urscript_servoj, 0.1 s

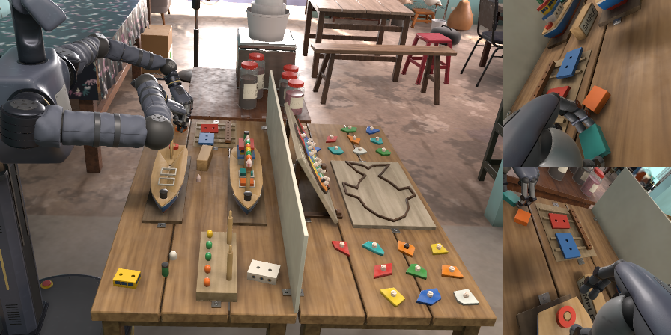R joints 81 -7 -87 95 46 -80 68, 427 214 131, 2 0 -100, 81 58 1, 42, tips 15 18 124, 24 76 125, 6 76 125, -10 41 61, -21 39 55. L joints 72 81 -96 63 139 -64 -93, 447 567 19, 0 0 -100, -56 83 0, 40, tips 15 -18 124, 24 -74 126, 6 -73 125, -10 -40 66, -22 -39 60. Torso joints 653. Camera 467 -1463 914, 13 87 -48, 99 -11 6
servoj([1.4106, -0.1215, -1.5221, 1.6661, 0.8078, -1.3970, 1.1842]) # right
rq_move(142) # right
set_thumb([0.015, 0.018, 0.124]) # right
set_index([0.024, 0.076, 0.125]) # right
set_middle([0.006, 0.076, 0.125]) # right
set_ring([-0.010, 0.041, 0.061]) # right
set_little([-0.021, 0.039, 0.055]) # right
servoj([1.2535, 1.4179, -1.6734, 1.1068, 2.4329, -1.1089, -1.6250]) # left
rq_move(149) # left
set_thumb([0.015, -0.018, 0.124]) # left
set_index([0.024, -0.074, 0.126]) # left
set_middle([0.006, -0.073, 0.125]) # left
set_ring([-0.010, -0.040, 0.066]) # left
set_little([-0.022, -0.039, 0.060]) # left
set_torso([0.653])

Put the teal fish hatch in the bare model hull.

servoj([1.5456, -0.0655, -1.5203, 1.7155, 0.9354, -1.3675, 1.1861]) # right
rq_move(94) # right
set_thumb([0.015, 0.006, 0.124]) # right
set_index([0.024, 0.088, 0.125]) # right
set_middle([0.006, 0.088, 0.125]) # right
set_ring([-0.011, 0.041, 0.064]) # right
set_little([-0.021, 0.039, 0.057]) # right
servoj([1.2574, 1.4202, -1.6734, 1.1129, 2.4276, -1.1078, -1.6195]) # left
rq_move(196) # left
set_thumb([0.017, -0.040, 0.119]) # left
set_index([0.023, -0.064, 0.124]) # left
set_middle([0.006, -0.066, 0.123]) # left
set_ring([-0.010, -0.040, 0.063]) # left
set_little([-0.021, -0.039, 0.058]) # left
